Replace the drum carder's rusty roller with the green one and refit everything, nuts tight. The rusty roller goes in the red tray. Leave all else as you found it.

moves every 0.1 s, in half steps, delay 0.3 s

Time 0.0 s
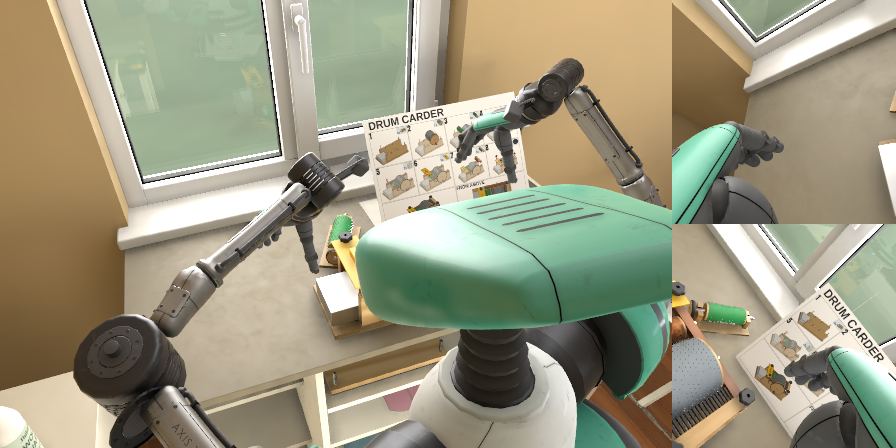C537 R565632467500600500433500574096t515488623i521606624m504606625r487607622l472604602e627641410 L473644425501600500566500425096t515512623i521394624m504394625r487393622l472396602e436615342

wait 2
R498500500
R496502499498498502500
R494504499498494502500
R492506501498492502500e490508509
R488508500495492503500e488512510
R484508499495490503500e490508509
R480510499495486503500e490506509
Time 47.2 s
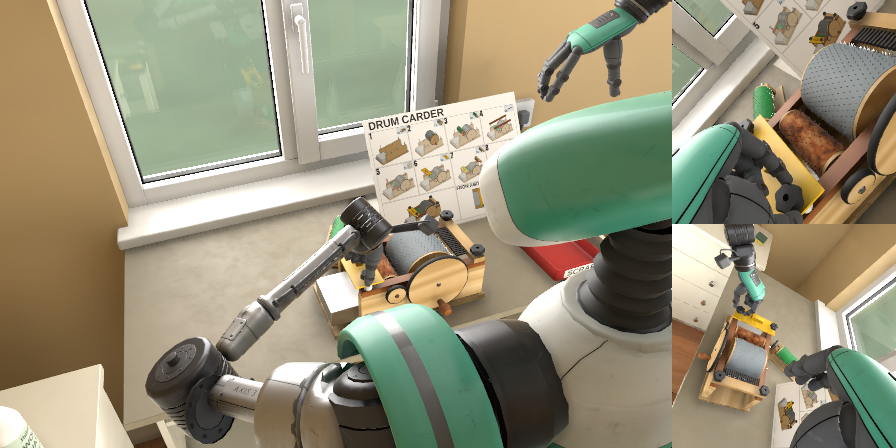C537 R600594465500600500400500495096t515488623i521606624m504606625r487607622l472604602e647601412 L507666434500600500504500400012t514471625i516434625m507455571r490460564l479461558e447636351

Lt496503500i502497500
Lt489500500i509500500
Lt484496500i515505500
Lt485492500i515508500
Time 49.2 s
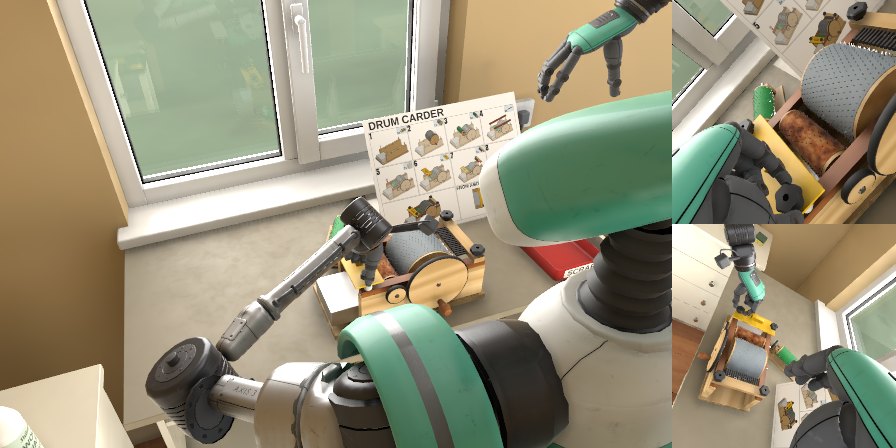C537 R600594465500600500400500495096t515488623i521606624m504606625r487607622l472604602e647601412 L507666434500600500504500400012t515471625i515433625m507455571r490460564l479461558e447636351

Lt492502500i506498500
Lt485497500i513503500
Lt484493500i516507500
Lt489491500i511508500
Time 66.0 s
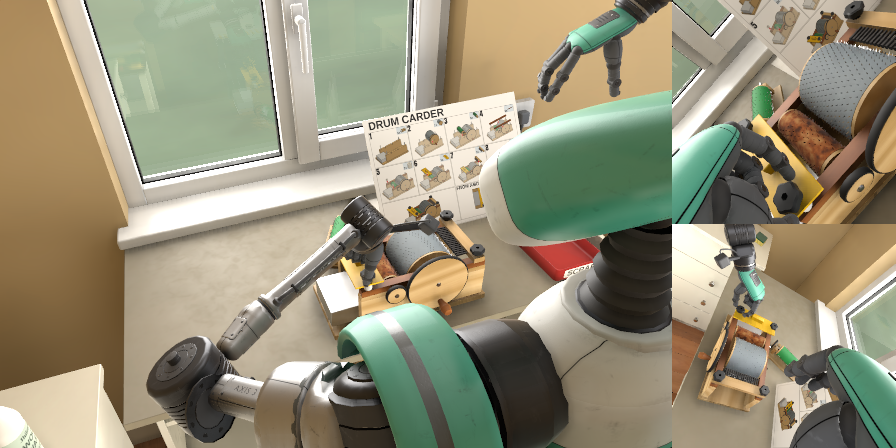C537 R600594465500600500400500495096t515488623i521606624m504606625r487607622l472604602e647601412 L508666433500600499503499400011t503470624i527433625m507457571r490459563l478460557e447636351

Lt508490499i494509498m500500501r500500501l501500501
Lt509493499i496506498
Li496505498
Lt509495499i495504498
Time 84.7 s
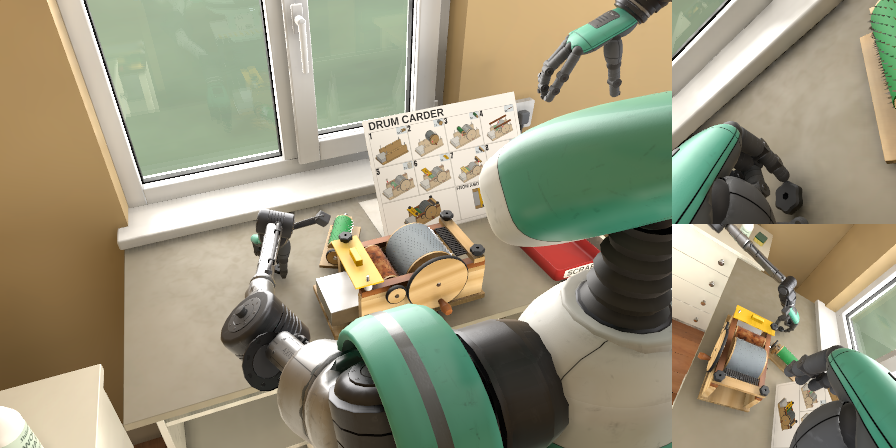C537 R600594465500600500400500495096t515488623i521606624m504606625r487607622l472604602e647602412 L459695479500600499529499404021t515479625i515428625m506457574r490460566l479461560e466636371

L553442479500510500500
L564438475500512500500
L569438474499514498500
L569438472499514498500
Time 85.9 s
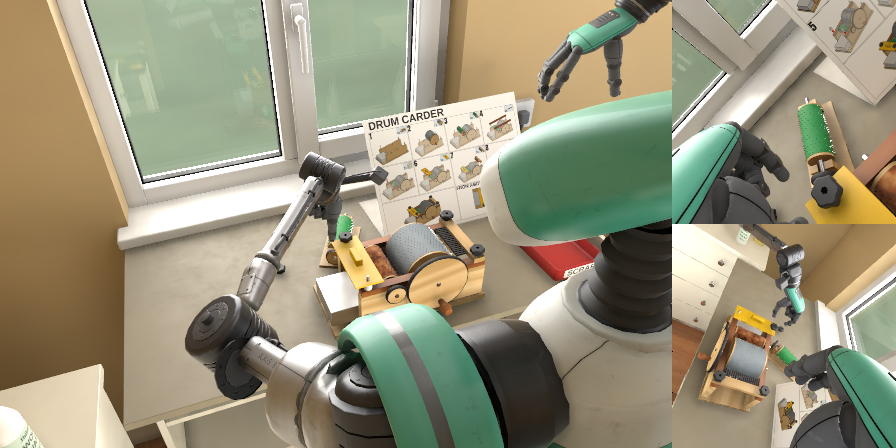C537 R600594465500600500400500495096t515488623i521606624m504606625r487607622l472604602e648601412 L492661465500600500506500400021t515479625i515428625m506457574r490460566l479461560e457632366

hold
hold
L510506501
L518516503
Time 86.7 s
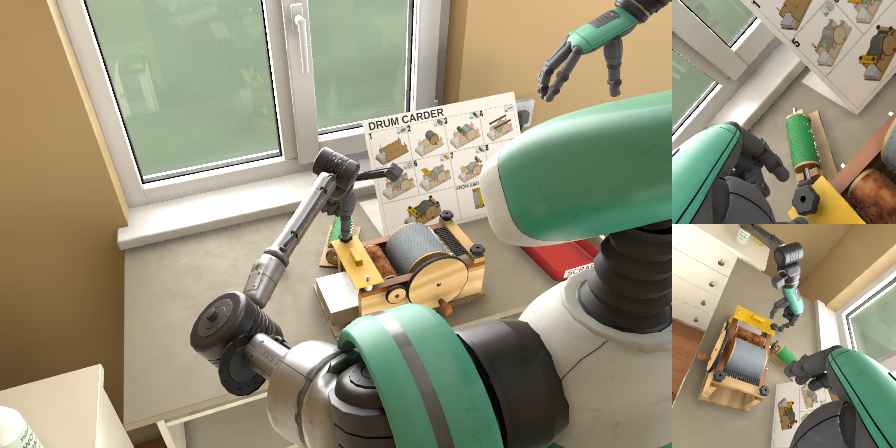C537 R600594465500600500400500495096t515488623i521606624m504606625r487607622l472604602e648601412 L498662465500600500504500400021t515479625i515428625m506457574r490460566l479461560e459633367

L500512498
hold
L500500500
hold
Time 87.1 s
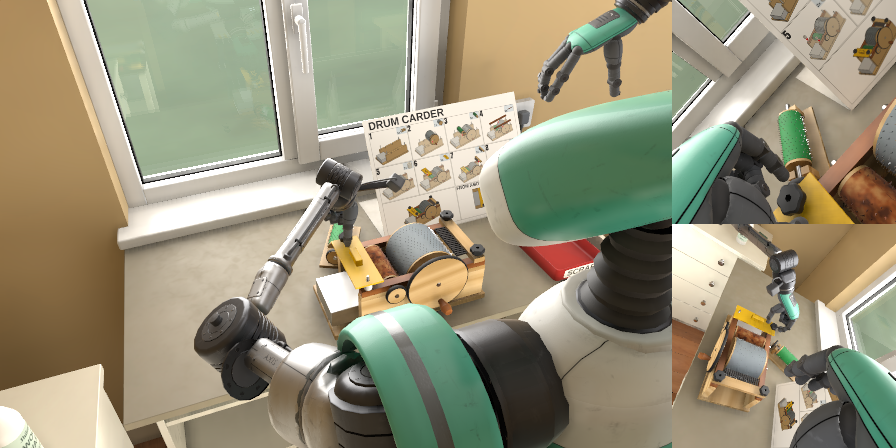C537 R600594465500600500400500495096t515488623i521606624m504606625r487607622l472604602e648601412 L498666465500600500504500400021t515479625i515428625m506457574r490460566l479461560e459635367

Lt500497500i500503500
Lt500495500i500505500
Lt500495500i500505500
Lt500495500i500505500
Lt500495500i500505500
Lt500496500i500501500
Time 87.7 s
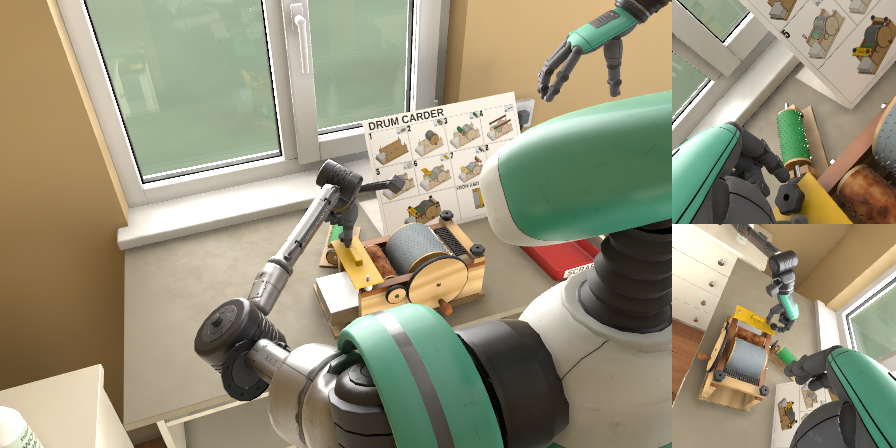C537 R600594465500600500400500495096t515488623i521606624m504606625r487607622l472604602e648601412 L498666465500600500504500400015t515474625i515431626m506457574r490460566l479461560e459635366

Lt500499499i500503499
Lt500495498i501508498m500500498r500500499l500500499
Lt500492497i501511497m500500497r500500497l501500497
Lt500492498m500500497
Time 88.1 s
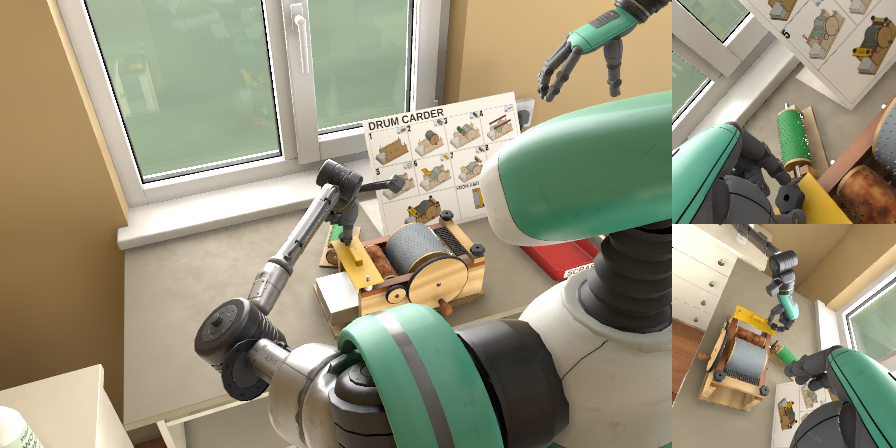C537 R600594465500600500400500495096t515488623i521606624m504606625r487607622l472604602e648601412 L498666465500600500504500400011t515471624i515433626m506457573r490460565l479461559e459635367

Lm500500497r500500497l501500497
Li501509498m500500497r500500497l501500497
Lm500500497
Lm500500497r500500497l500500498
hold
Lm500500497r500499497l500500498
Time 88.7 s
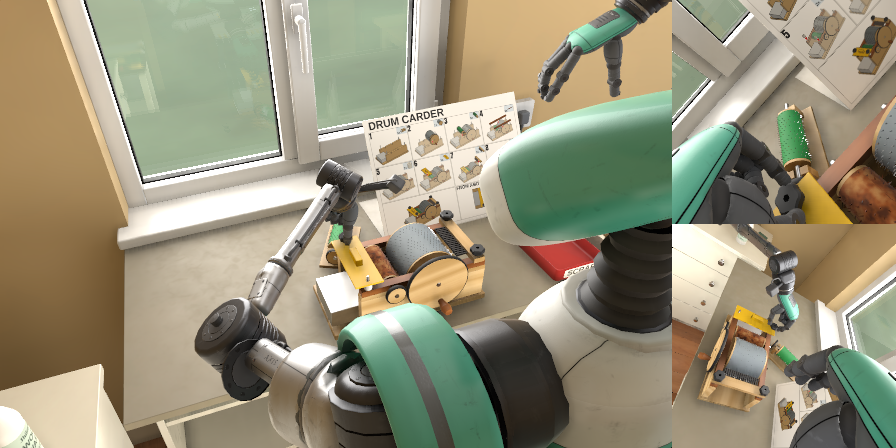C537 R600594465500600500400500495096t515488623i521606624m504606625r487607622l472604602e648601412 L498666465500600500504500400011t515471624i515434625m506456569r490460561l480461555e459635367

hold
Lm500500497l500499498
hold
Lm500499498r499499499l500499499
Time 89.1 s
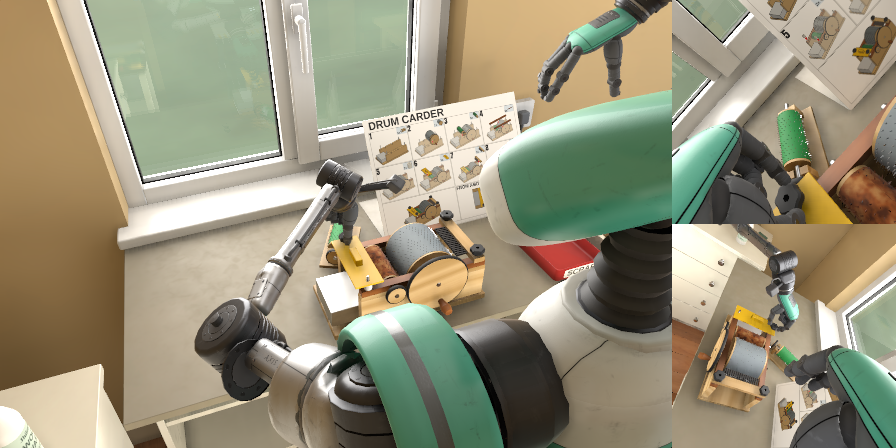C537 R600594465500600500400500495096t515488623i521606624m504606625r487607622l472604602e648601412 L498666465500600500504500400011t515471624i515434625m507456565r491459558l479461553e459635367

hold
hold
Lr500498499l500499499
hold
L499498498
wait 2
Lt500492498i501508498m500500501
Lt500501500i500499500m500500502r500501501l500500501
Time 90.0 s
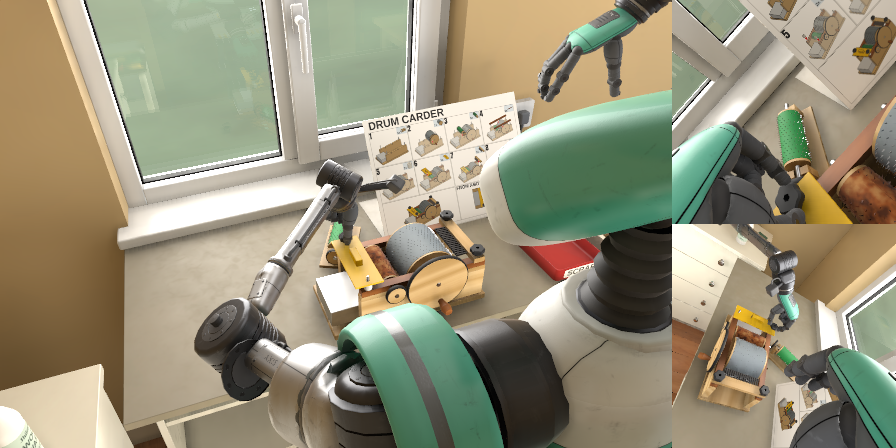C537 R600594465500600500400500495096t515488623i521606624m504606625r487607622l472604602e648601412 L498666465500600500504500400011t515471624i515433625m507455563r490457556l478459551e459635366

Lt500505500i500495500m500500503r500501502l500501502
Lt496504500i504496500r500501503
Lt489501500i510500500m500500502l501501502
Lt485495500i514505500m500500502r500500502l501500502
Lt486493500i513507500
Lt494492500i506508500m500500502r500500501
Lt502491500i499509499r500500501l500500501
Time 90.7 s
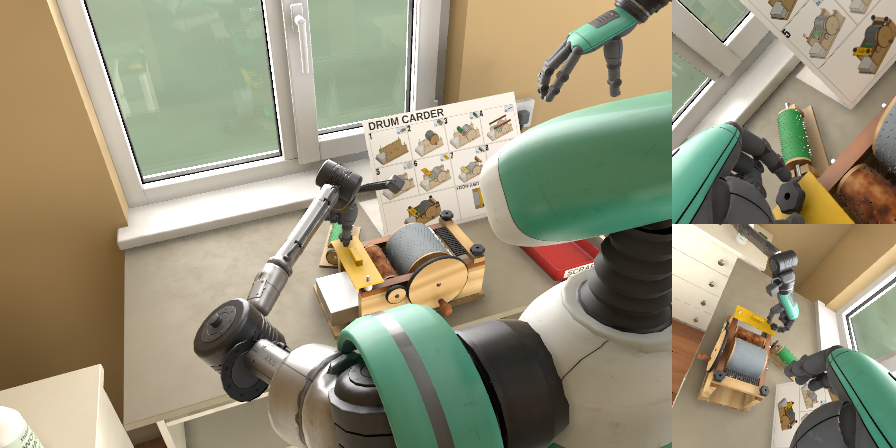C537 R600594465500600500400500495096t515488623i521606624m504606625r487607622l472604602e648601412 L498666465500600500504500400015t505473624i525431626m507456567r490458559l478460553e459635366

Lt508489499i495510498
Lt510493500i495508498r500500501
Li496506498
Lt508494499i495505498m500500501
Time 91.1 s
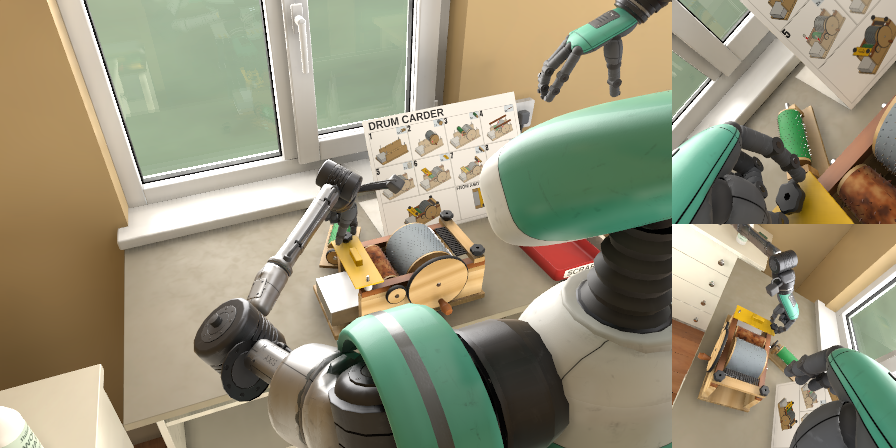C537 R600594465500600500400500495096t515488623i521606624m504606625r487607622l472604602e648601412 L498666465500600500504500400002t499466624i530440625m507456568r490458560l478460555e459635366

Lt509494499i494505498
L500498500t511494498i494505498
Lt512494497i494505497l500500501
Lt512493497i494506497r500500501
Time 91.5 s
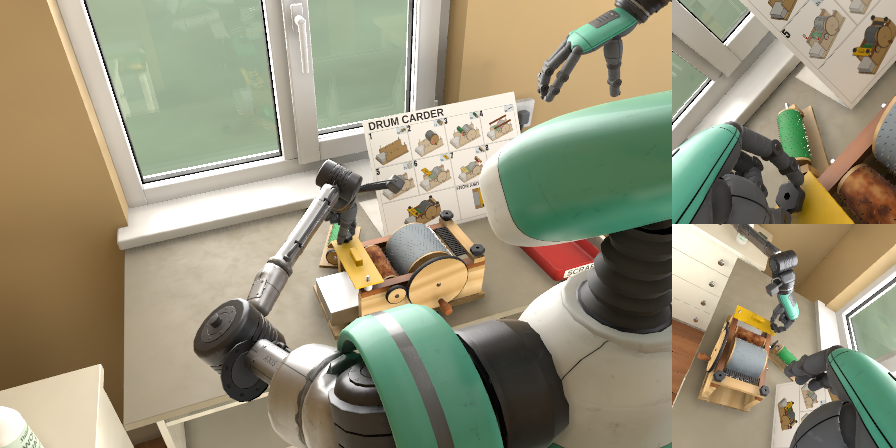C537 R600594465500600500400500495096t515488623i521606624m504606625r487607622l472604602e648601412 L498666465500600500504500400004t502466624i527439626m507456569r490458561l478460555e459635366

Lt510491497i494507497
Lt508491498i495508498
Lt503500500i496499500
Lt501503500i498497500
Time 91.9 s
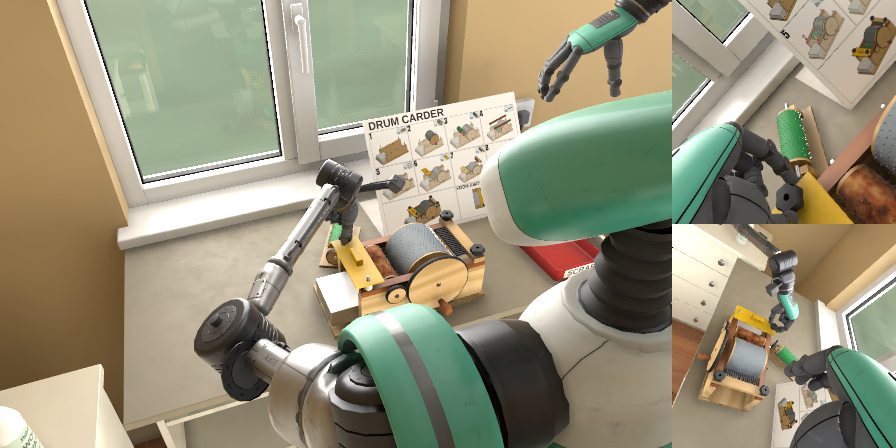C537 R600594465500600500400500495096t515488623i521606624m504606625r487607622l472604602e648601412 L498666465500600500504500400010t511470624i520435625m507456569r490458562l478460556e459635366

Lt500505500i499496500
Lt498504500i502497500
Lt492501500i507499500
Lt487496500i513503500
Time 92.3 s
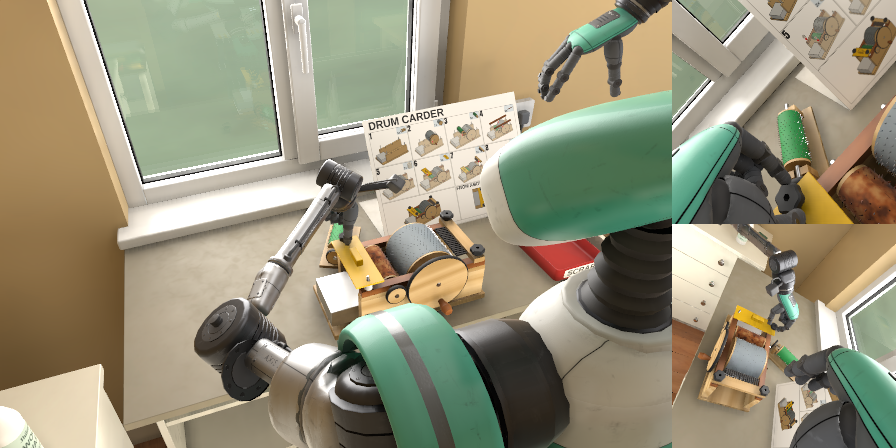C537 R600594465500600500400500495096t515488623i521606624m504606625r487607622l472604602e648601412 L498666465500600500504500400014t515473624i515431626m507456569r490458562l478460556e459635366

Lt485493500i514507500
Lt490492499i509508499
Lt498491499i501509499
Lt506490499i496510498
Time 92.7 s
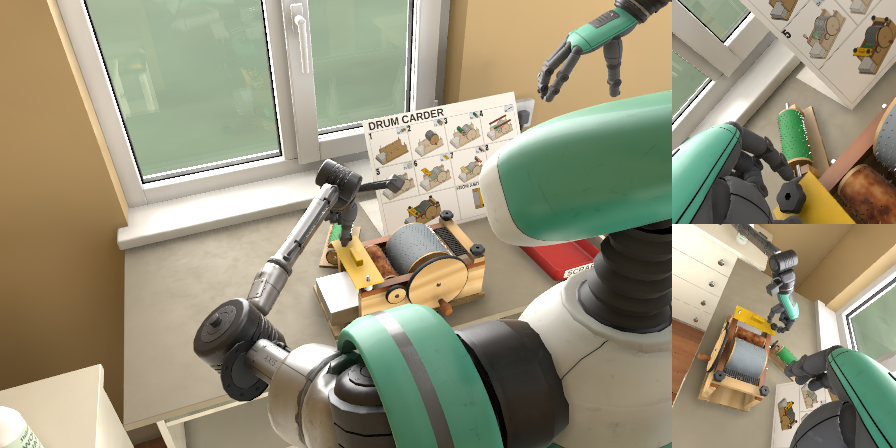C537 R600594465500600500400500495096t515488623i521606624m504606625r487607622l472604602e648601412 L498666465500600500504500400015t504473624i526431626m507456569r490458562l478460556e459635366

Lt508490499i494510498
Lt509494500i496506499
Li496506498
Lt510495499i495505498
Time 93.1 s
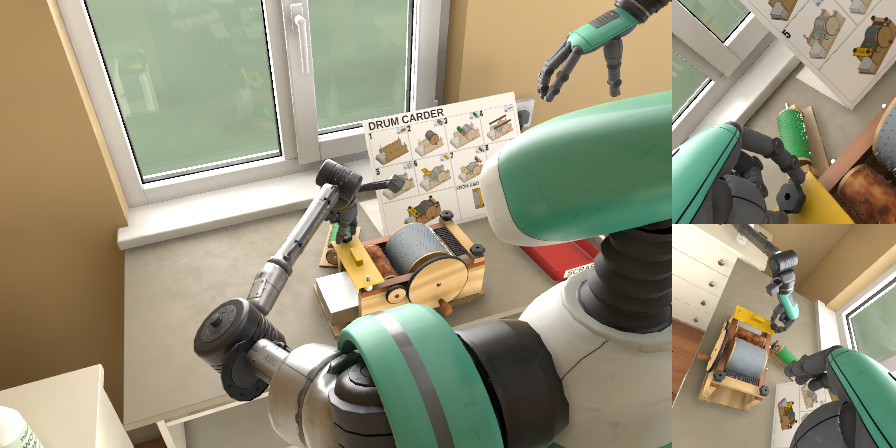C537 R600594465500600500400500495096t515488623i521606624m504606625r487607622l472604602e648601412 L498666465500600500504500400002t500465624i529440625m507456569r490458562l478460556e459635366

Lt511495498i494505497
Lt511495498i493505497
Lt511493498i493506497
Lt511492498i494507498
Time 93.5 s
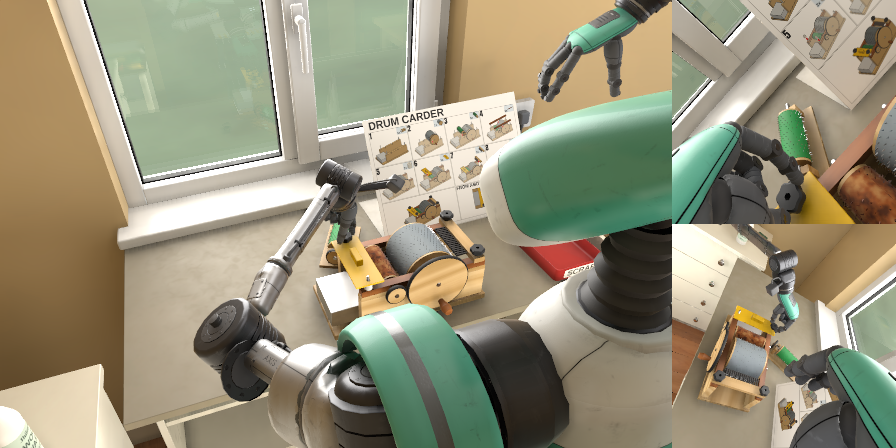C537 R600594465500600500400500495096t515488623i521606624m504606625r487607622l472604602e648601412 L498666465500600500504500400005t502467624i527438626m507456569r490458562l478460556e459635366

Li495509498
Lt508490497
Lt503502500i497499500
Lt501505500i498496500
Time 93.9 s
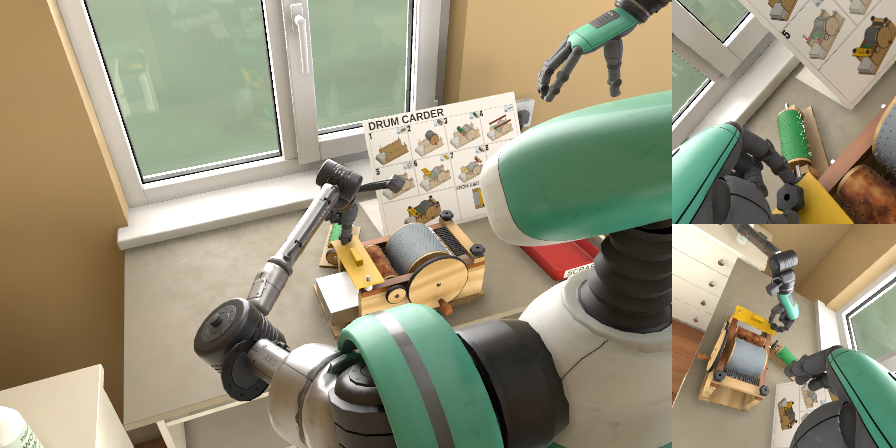C537 R600594465500600500400500495096t515488623i521606624m504606625r487607622l472604602e648601412 L498666465500600500504500400011t511470624i519434626m507456569r490458562l478460556e459635366

Li500496500
Lt495503500i505498500
Lt488499500i511502500
Lt484494499i514506499
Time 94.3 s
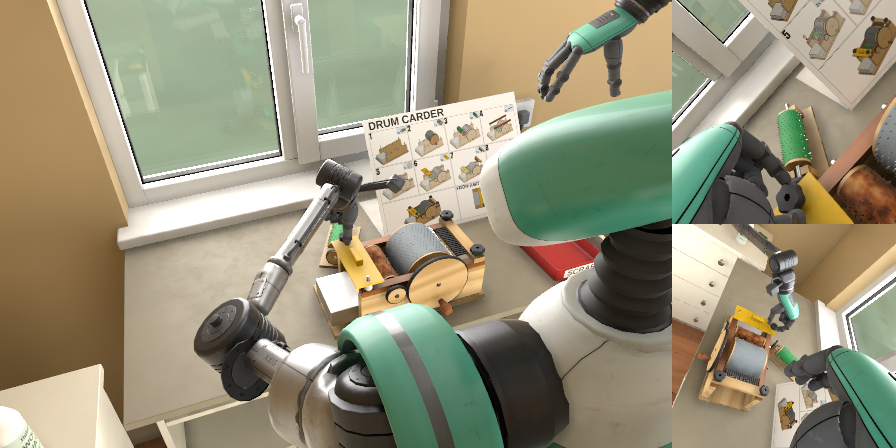C537 R600594465500600500400500495096t515488623i521606624m504606625r487607622l472604602e648601412 L498666465500600500504500400016t515474624i515430626m507456569r490458562l478460556e459635366

Lt487492499i512507499
Lt496491499i505508499
Lt504490500i498509499
Lt508490499i494510498
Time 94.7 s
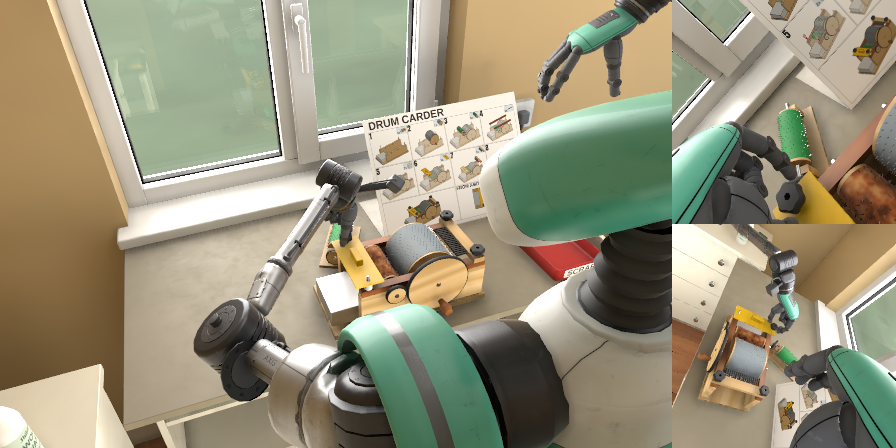C537 R600594465500600500400500495096t515488623i521606624m504606625r487607622l472604602e648601412 L498666465500600500504500400012t501472624i528433625m507456569r490458562l478460556e459635366

Lt509494500
Li496506499
Lt509495499i495505498
Lt510495499i494505498
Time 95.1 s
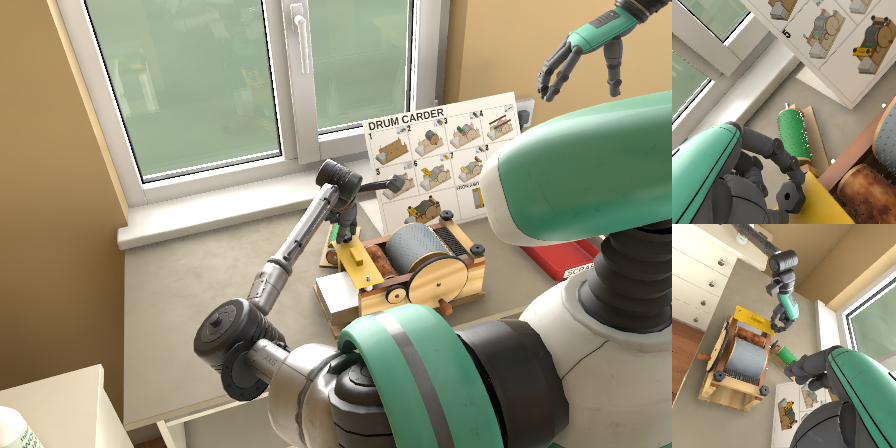C537 R600594465500600500400500495096t515488623i521606624m504606625r487607622l472604602e648601412 L498666465500600500504500400001t500464624i529440625m507456569r490458562l478460556e459635366

Lt511494498i494505497
Lt511494498i493506497
Lt511493498i493507498
Lt510492498i494508498
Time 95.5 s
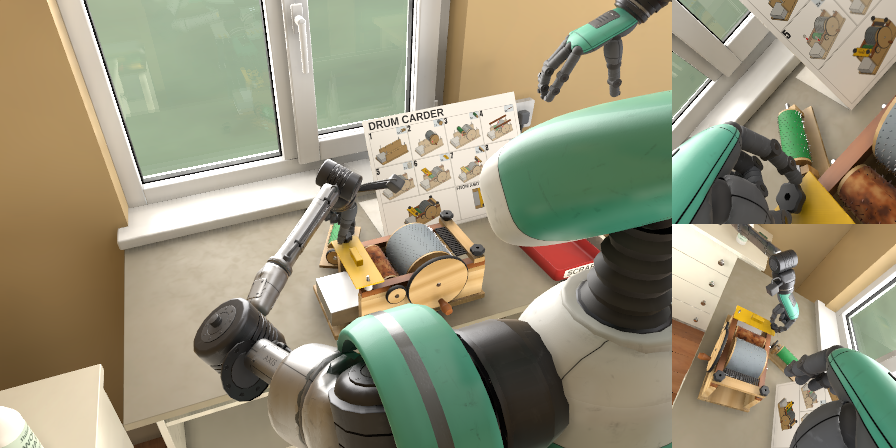C537 R600594465500600500400500495096t515488623i521606624m504606625r487607622l472604602e648601412 L498666465500600500504500400006t504467624i525437626m507456569r490458562l478460556e459635366

Lt509491497
Lt504501500i498500500
Lt502504500i499497500
Lt500505500i499496500
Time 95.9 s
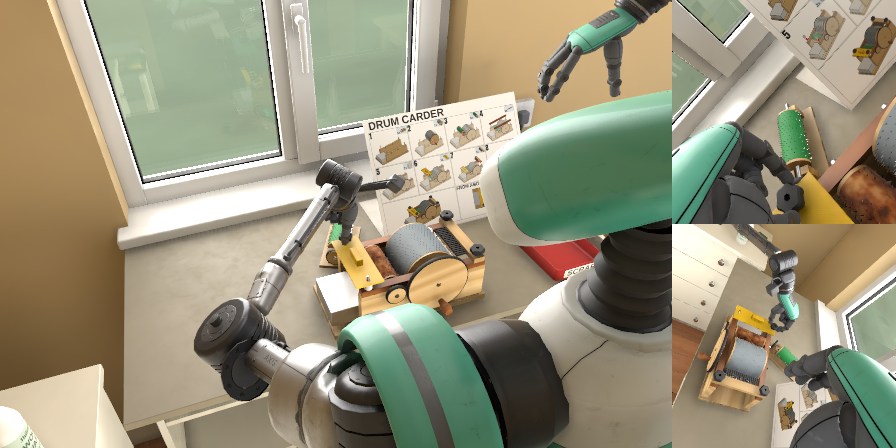C537 R600594465500600500400500495096t515488623i521606624m504606625r487607622l472604602e648601412 L498666465500600500504500400011t512470624i517433626m507456569r490458562l478460556e459635366

Lt497503500i502497500
Lt491500500i509500500
Lt486496500i514504500
Lt486493499i514507499
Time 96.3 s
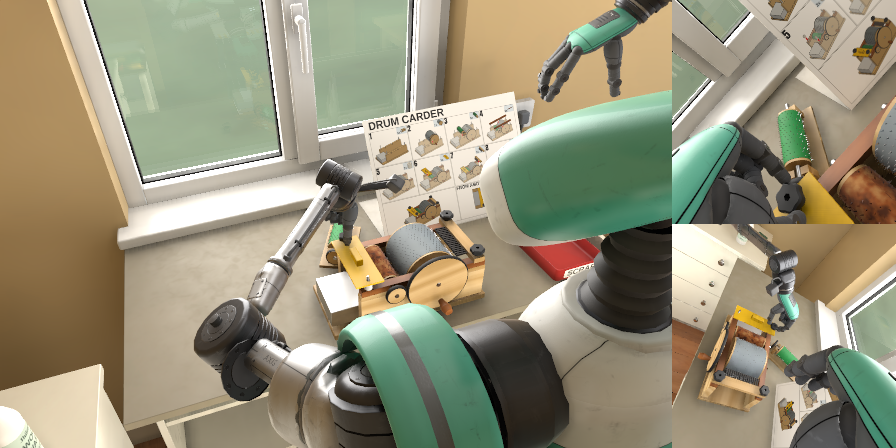C537 R600594465500600500400500495096t515488623i521606624m504606625r487607622l472604602e648601412 L498666465500600500504500400017t515475624i515430626m507456569r490458562l478460556e459635366

Lt492492499i507508499
Lt500491500i500509499
Lt506490499i495510498
Lt508490499i494510498
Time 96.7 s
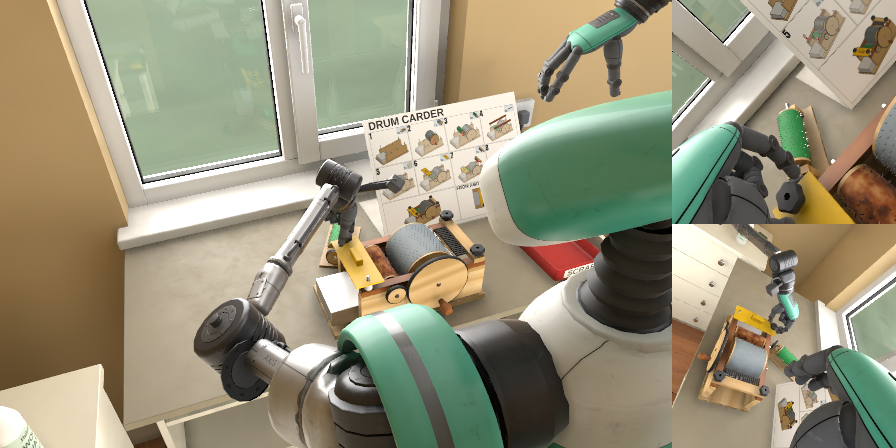C537 R600594465500600500400500495096t515488623i521606624m504606625r487607622l472604602e648601412 L498666465500600500504500400010t499470624i531434626m507456569r490458562l478460556e459635366

Lt509494500i496506499
Lt509495500i496505498
Lt510495499i495505497
Lt511495498i494505497
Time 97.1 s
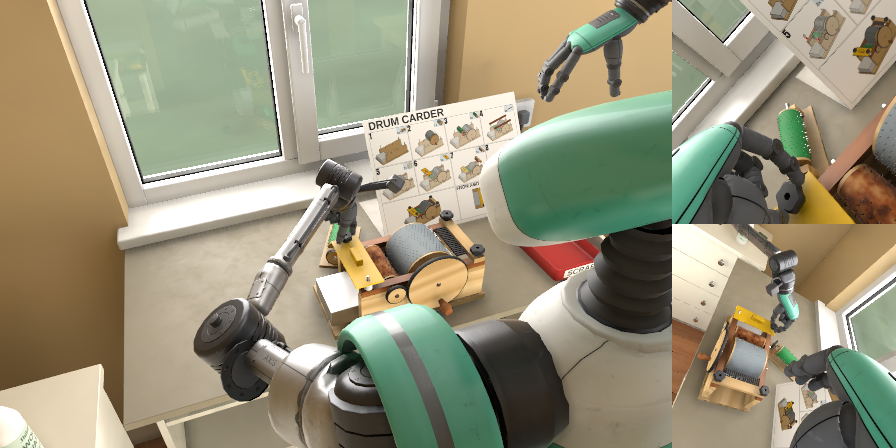C537 R600594465500600500400500495096t515488623i521606624m504606625r487607622l472604602e648601412 L498666465500600500504500400001t500465624i529440625m507456569r490458562l478460556e459635366

Lt511494498i493505498
Lt511493498i493506498
Lt511492498i494508498
Lt510491497i495509497
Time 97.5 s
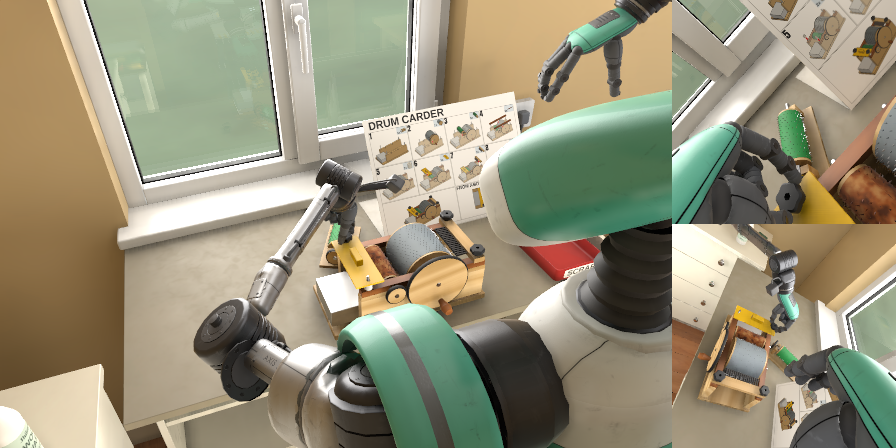C537 R600594465500600500400500495096t515488623i521606624m504606625r487607622l472604602e648601412 L498666465500600500504500400007t505468624i525437625m507456569r490458562l478460556e459635366

hold
Lt503502500i498498500
Lt501505500i500496500
Lt499505500i501496500
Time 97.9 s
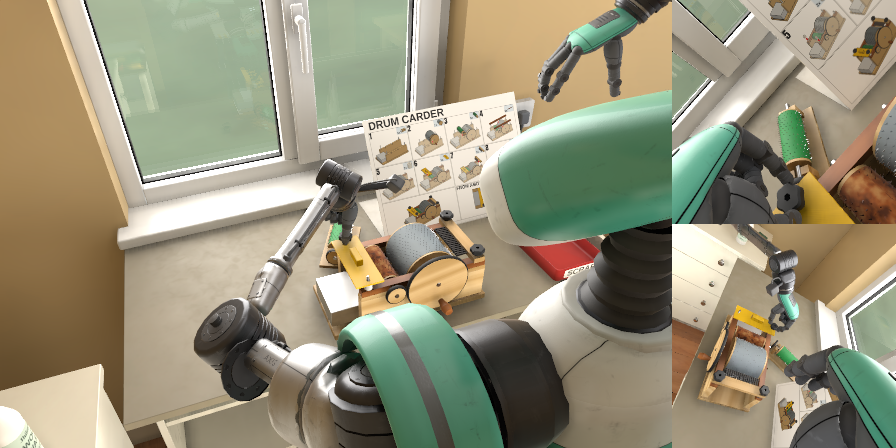C537 R600594465500600500400500495096t515488623i521606624m504606625r487607622l472604602e648601412 L498666465500600500504500400011t513471624i516433626m507456569r490458562l478460556e459635366

Lt493502500i506499500
Lt487498500i512502500
Lt485493500i515506500
Lt489492500i510508500
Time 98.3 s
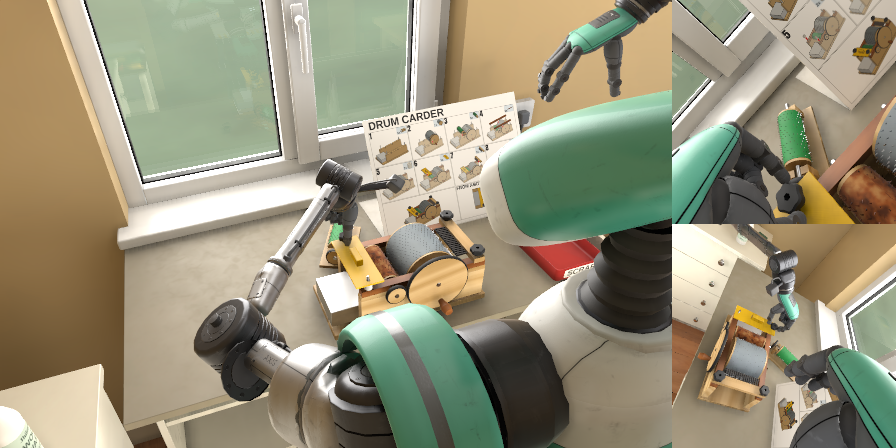C537 R600594465500600500400500495096t515488623i521606624m504606625r487607622l472604602e648601412 L498666465500600500504500400018t513475624i517429626m507456569r490458562l478460556e459635366

Lt497491499i503508499
Lt504490499i496510498
Lt508490499i494510498
Lt509494500i495506499
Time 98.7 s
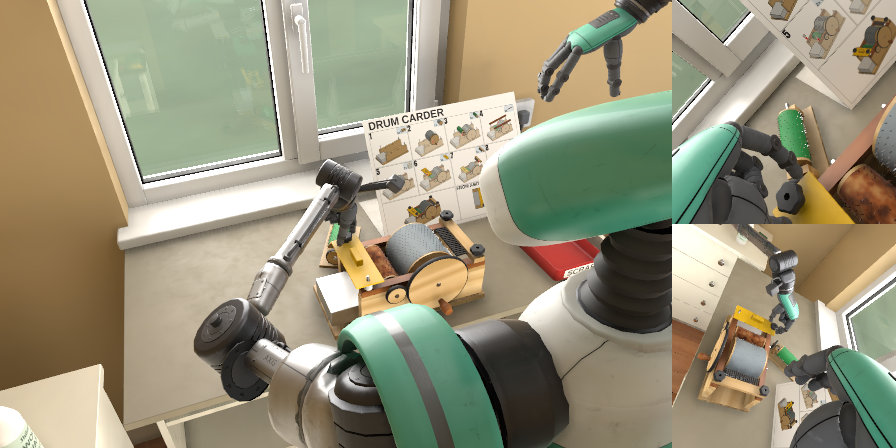C537 R600594465500600500400500495096t515488623i521606624m504606625r487607622l472604602e648601412 L498666465500600500504500400006t498467624i531437626m507456569r490458562l478460556e459635366

hold
Lt510495499i496505498
Lt510495498i495505497
Lt511494498i494505497
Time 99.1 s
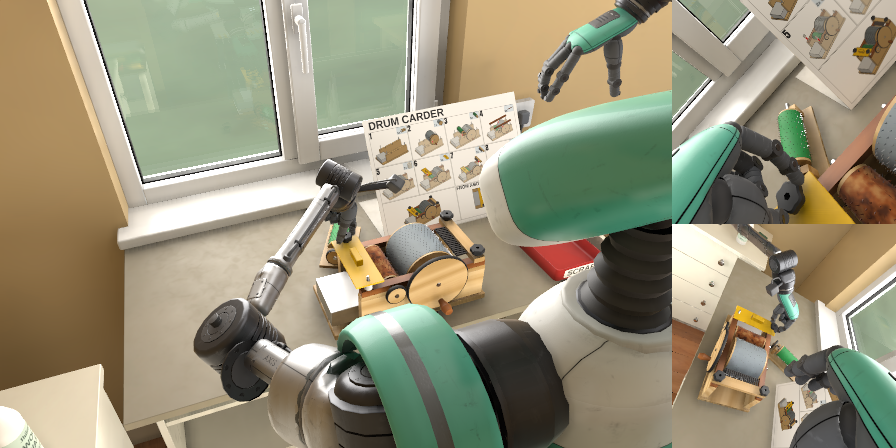C537 R600594465500600500400500495096t515488623i521606624m504606625r487607622l472604602e648601412 L498666465500600500504500400002t501465624i528440626m507456569r490458562l478460556e459635366

Lt511493498i493506497
Lt511492498i493507498
Lt510491498i494508498
Lt509491497
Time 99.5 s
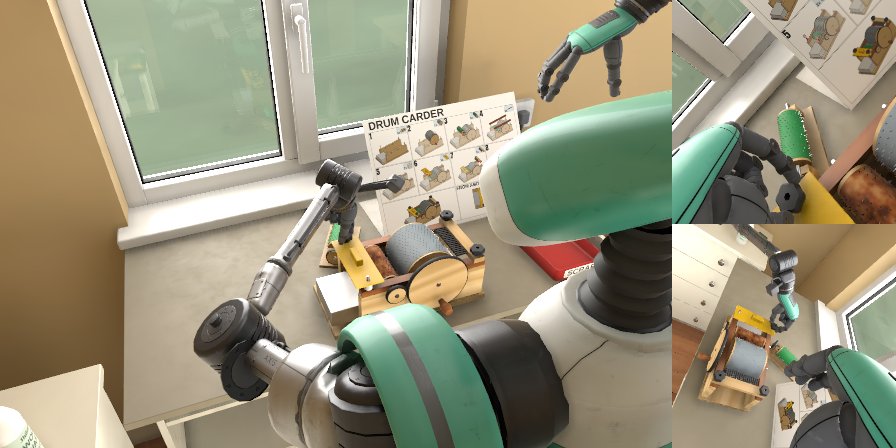C537 R600594465500600500400500495096t515488623i521606624m504606625r487607622l472604602e648601412 L498666465500600500504500400008t506469624i523436625m507456569r490458562l478460556e459635366

Lt504501500i498500500
Lt502504500i499497500
Lt501505500i500496500
Lt496503499i504498499
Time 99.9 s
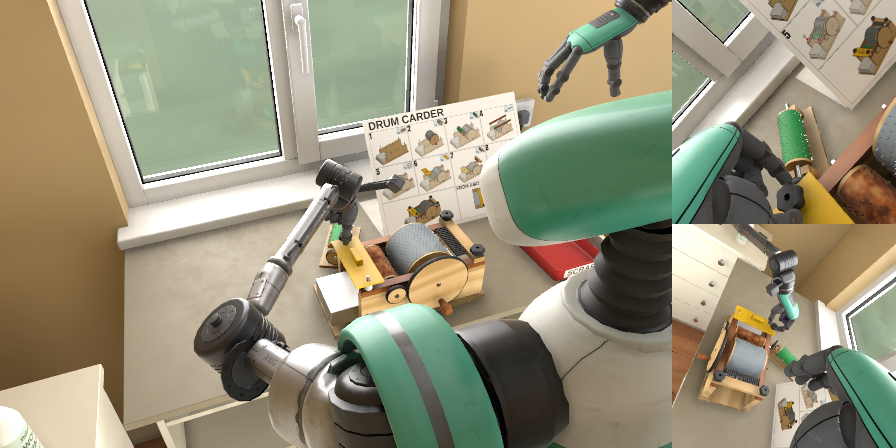C537 R600594465500600500400500495096t515488623i521606624m504606625r487607622l472604602e648601412 L498666465500600500504500400011t514470624i515433626m507456569r490458562l478460556e459635366

Lt490500500i510501500
Lt485495500i514505500
Lt486493500i513507500
Lt493492499i506508499
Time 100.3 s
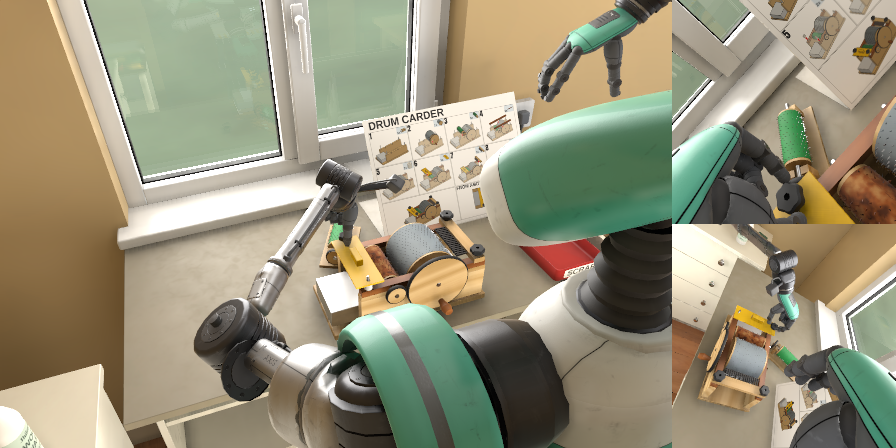C537 R600594465500600500400500495096t515488623i521606624m504606625r487607622l472604602e648601412 L498666465500600500504500400017t513475624i518430625m507456569r490458562l478460556e459635366

Lt502490500i499509499
Lt508489499i494510498
Lt509493500
Lt509494499i496505498
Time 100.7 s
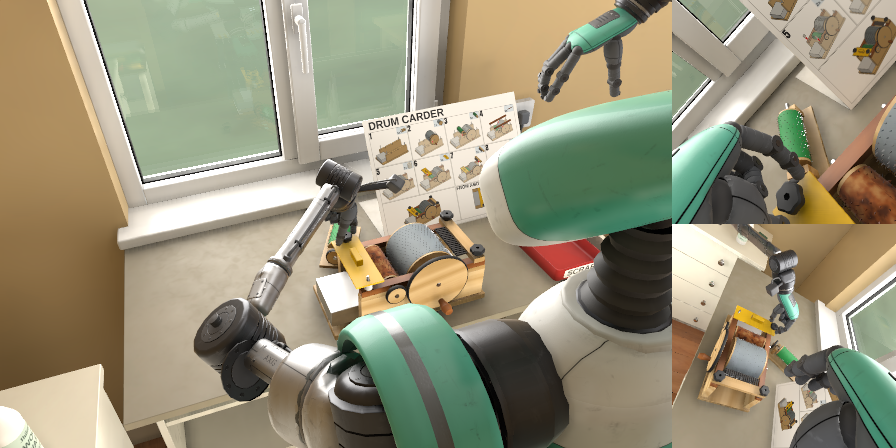C537 R600594465500600500400500495096t515488623i521606624m504606625r487607622l472604602e648601412 L498666465500600500504500400006t498467624i532438625m507456569r490458562l478460556e459635366

Lt509495499i495505498
Lt510495499i495505498
Lt511494499i494505498
Lt511493498i494506498
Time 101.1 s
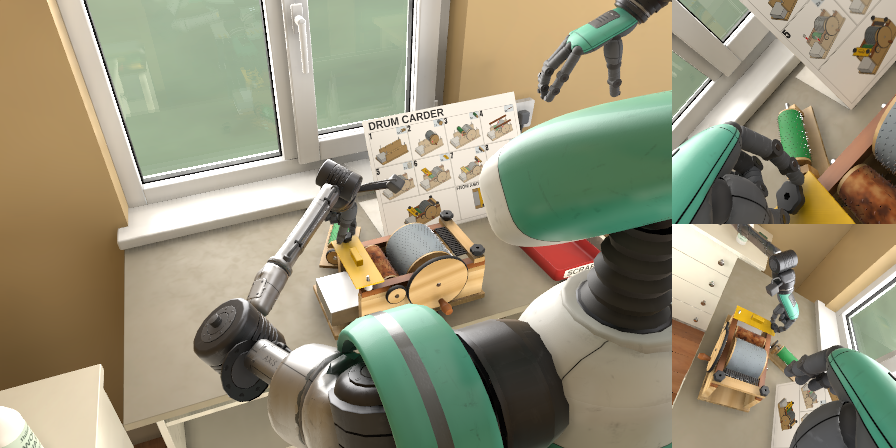C537 R600594465500600500400500495096t515488623i521606624m504606625r487607622l472604602e648601412 L498666465500600500504500400004t502466624i528439625m507456569r490458562l478460556e459635366

Lt511493497i493506497
Lt511492497i494508497
Li495509497
Lt504500500i496500500
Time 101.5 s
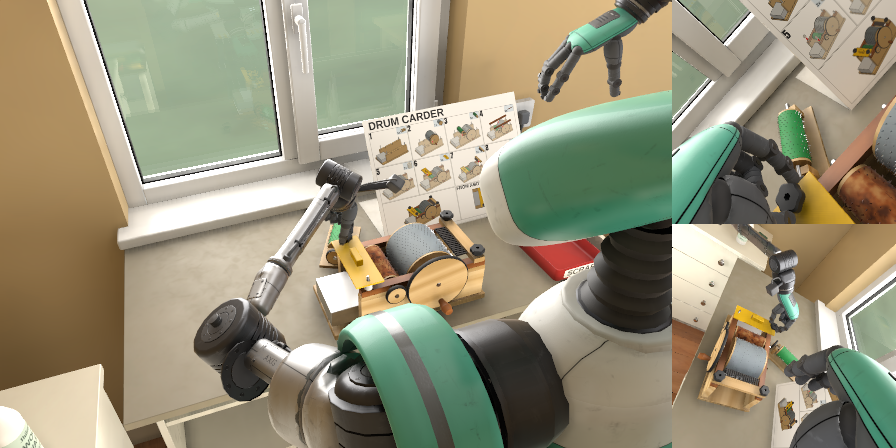C537 R600594465500600500400500495096t515488623i521606624m504606625r487607622l472604602e648601412 L498666465500600500504500400009t507469624i522435626m507456569r490458562l478460556e459635366

Lt502503500i498497500
Lt501505500i500496500
Lt498504500i502497500
Lt492501500i508499500
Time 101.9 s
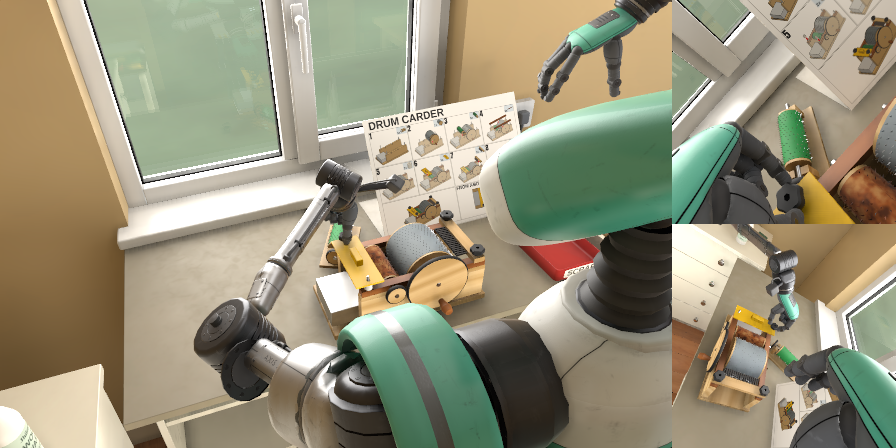C537 R600594465500600500400500495096t515488623i521606624m504606625r487607622l472604602e648601412 L498666465500600500504500400012t514471624i515432626m507456569r490458562l478460556e459635366

Lt487496500i513503500
Lt485493500i514507500
Lt491492500i509508500
Lt499491499i502508499
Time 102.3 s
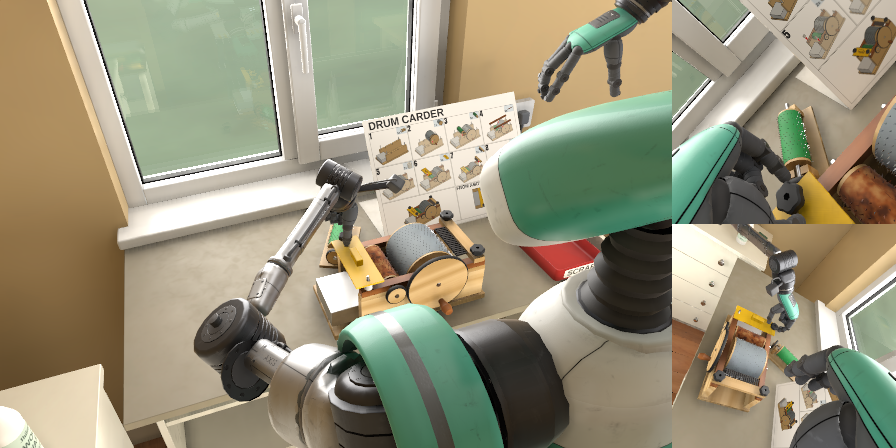C537 R600594465500600500400500495096t515488623i521606624m504606625r487607622l472604602e648601412 L498666465500600500504500400017t510475624i520429626m507456569r490458562l478460556e459635366

Lt506490499i496510498
Lt508490499i494510498
Lt508494500i495506499
Lt509494499
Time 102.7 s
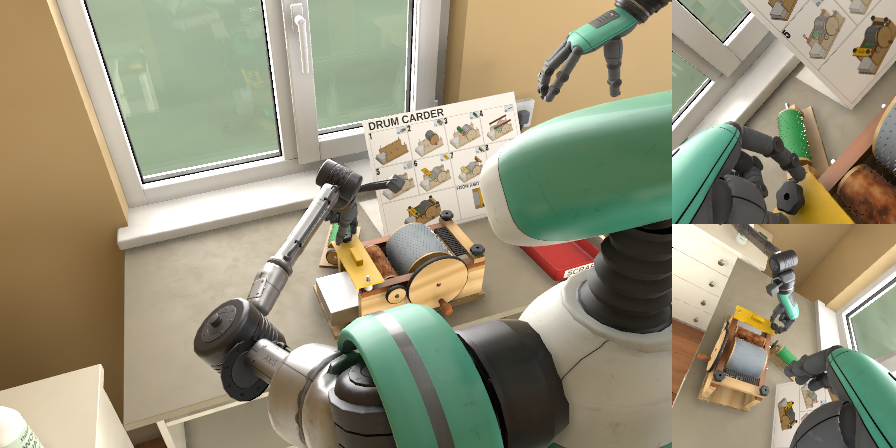C537 R600594465500600500400500495096t515488623i521606624m504606625r487607622l472604602e648601412 L498666465500600500504500400003t499466624i531439625m507456569r490458562l478460556e459635366

Lt509494499i495505498
Lt510494498i494505497
L500500500t511494498i494505497
Lt511493497i493506497
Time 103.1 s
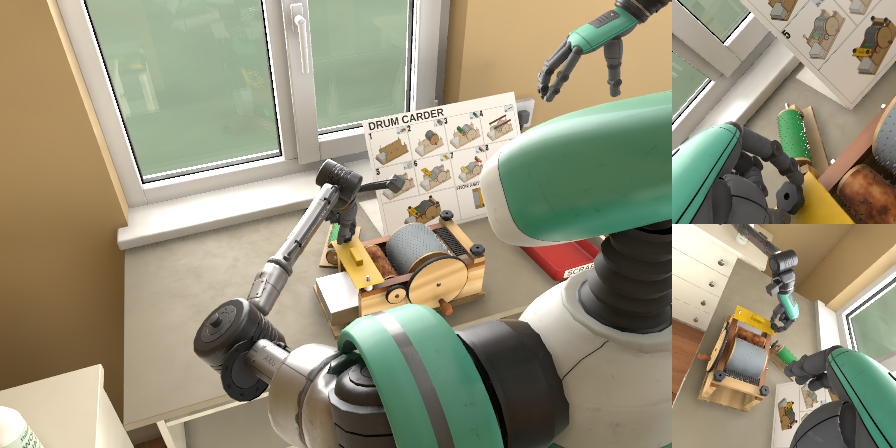C537 R600594465500600500400500495096t515488623i521606624m504606625r487607622l472604602e648601412 L498666465500600500504500400004t502466624i528440626m507456569r490458562l478460556e459635366

Lt511492497i494507497
Lt510491497i495508497
Li497509498
Lt503501500i498499500
